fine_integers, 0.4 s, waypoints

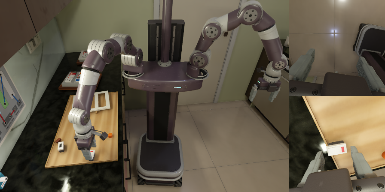R 510 -342 60, -1 0 -100, -100 0 1, 59. L 180 526 137, 0 0 -100, 0 -100 0, 94. Base. Camera 1007 -50 770, -79 -6 -61, -6 100 -2
51006,-34166,6044,22174,-22103,-78,5916,18048,52606,13715,31399,2,-25,9400,0,0,0

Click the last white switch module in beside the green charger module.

50964,-34173,4631,22181,-22103,-61,5916,18084,52597,13714,31400,-1,-32,9400,-20,-3,0
